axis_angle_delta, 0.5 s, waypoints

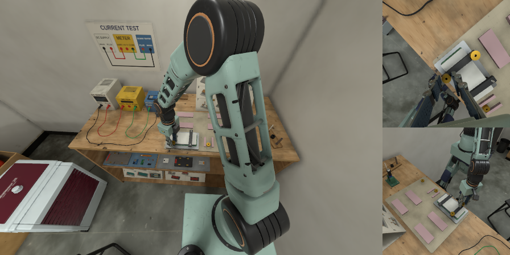R 387 261 73, 1 0 -100, 90 -44 1, 33. Base. Camera -4 139 691, 63 3 -78, 4 -100 0

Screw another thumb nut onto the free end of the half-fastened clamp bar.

position: 0.1 0.0 -0.1; rotation: 0.00 0.03 1.00 17.1; gripper: 1.9
